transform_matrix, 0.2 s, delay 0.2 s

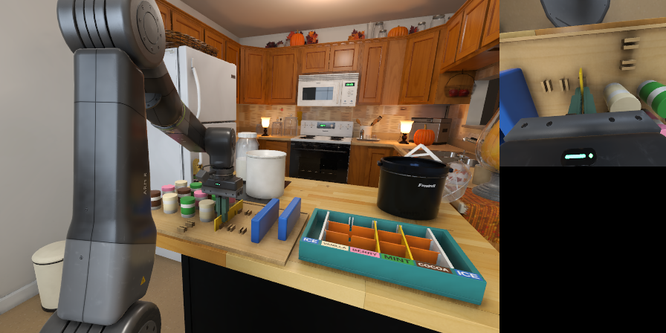R 386 256 36, 0 0 -100, -52 85 0, 3. Base. Camera 66 -331 337, 56 80 -22, 82 -57 2
matrix: -0.853 -0.522 0.001 0.386 -0.522 0.853 -0.002 0.256 0.000 -0.002 -1.000 0.036; gripper: 0.003
base: 0.000 0.000 0.000

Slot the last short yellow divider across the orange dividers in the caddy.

matrix: -0.853 -0.522 0.001 0.387 -0.522 0.853 -0.002 0.256 0.000 -0.002 -1.000 0.047; gripper: 0.000
